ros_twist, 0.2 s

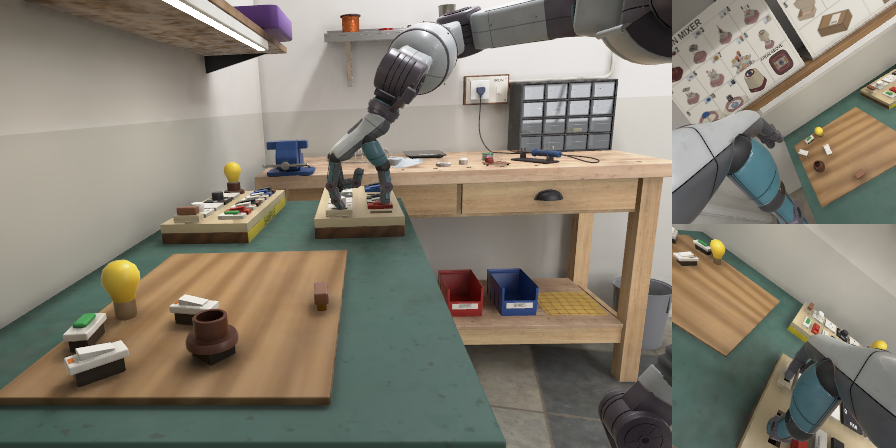R 607 -192 74, -14 -1 -99, 99 3 -14, 45, tips 21 12 153, 21 102 154, 9 54 93. L 609 330 412, 0 0 -100, -100 0 0, 119, tips 22 14 152, 30 -130 154, 6 -130 154. Base. Camera 585 748 261, 8 -97 -24, -100 -7 -4

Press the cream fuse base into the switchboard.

right_twist: {linear: {x: -0.003, y: 0.003, z: 0.011}, angular: {x: 0.00, y: 0.00, z: 0.00}}
right_gripper: {position: 0.044}
right_thumb: {thumb_x: -0.001, thumb_y: 0.013, thumb_z: 0.000}
right_index: {index_x: 0.003, index_y: -0.015, index_z: 0.003}
right_middle: {middle_x: 0.000, middle_y: 0.000, middle_z: 0.000}
left_twist: {linear: {x: 0.000, y: 0.000, z: 0.000}, angular: {x: 0.00, y: 0.00, z: 0.00}}
left_gripper: {position: 0.119}
left_thumb: {thumb_x: 0.000, thumb_y: 0.000, thumb_z: 0.000}
left_index: {index_x: 0.000, index_y: 0.000, index_z: 0.000}
left_middle: {middle_x: 0.000, middle_y: 0.000, middle_z: 0.000}
cmd_vel: {linear: {x: 0.000, y: 0.000}, angular: {z: 0.00}}
